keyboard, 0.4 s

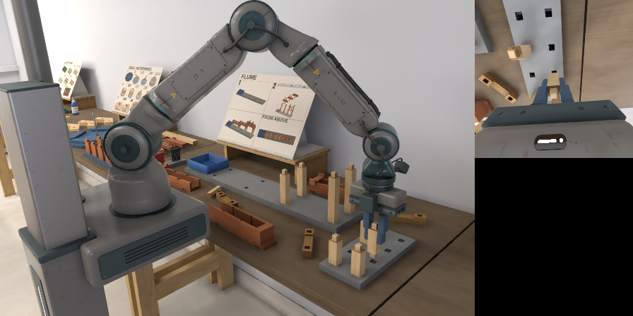R 287 465 783, 1 100 0, 65 0 -76, 21. Base. Camera 548, -2 32 95, 100 5 0

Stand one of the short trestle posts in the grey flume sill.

> a35 r49 w61 j1 x11
